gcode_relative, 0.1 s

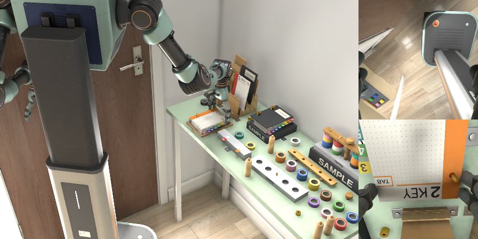R 425 -462 43, 0 0 -100, 75 66 0, 101, tips 0 -60 146, 12 59 147, -12 59 147. L 140 242 138, -1 1 -100, -2 -100 -1, 126, tips 0 75 145, 12 -74 147, -12 -74 147. Base. Camera -1242 -590 1206, 80 15 -58, 17 -98 -2

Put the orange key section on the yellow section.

T1 G91 G1 X0.0 Y0.0 Z0.0 A0.0 B0.0 C0.0 S104.8
T1 M100 (thumb) 0.0 -1.6 -0.2
T1 M100 (index) 0.0 1.8 -0.1
T1 M100 (middle) 0.0 1.3 -0.1
